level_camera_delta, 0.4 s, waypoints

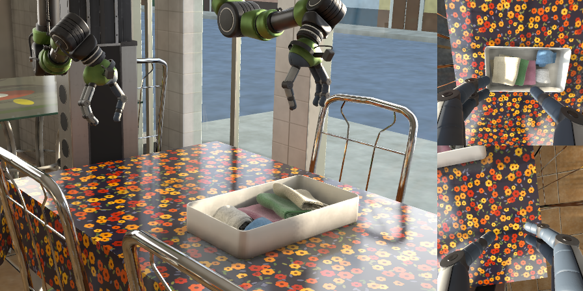R -291 373 1632, 10 98 -14, -82 0 -57, 48, tips 0 -33 145, 12 32 146, -12 32 147. L 219 304 1538, 6 99 -8, -83 0 -56, 67, tips 0 42 145, 12 -41 146, -12 -42 147. Base. Camera 1391, 0 26 97, 100 -2 0

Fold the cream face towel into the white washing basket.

R499491500500500500499t500500500i500500500 L500491500500500500501t500500500i500500500m500500500 B500500500
